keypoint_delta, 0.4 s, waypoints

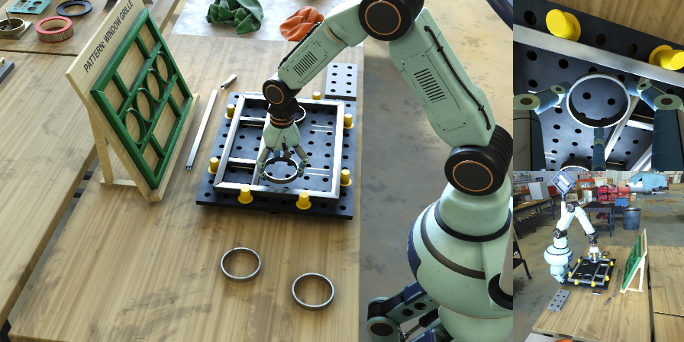R 56 1018 1156, 0 100 0, -92 0 39, 89, tips 0 -53 146, 45 26 146, -45 27 147. Base. Camera 1098, 0 67 75, 100 1 0

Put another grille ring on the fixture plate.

R499510501486499506514499495t500524496i469483492m531483492
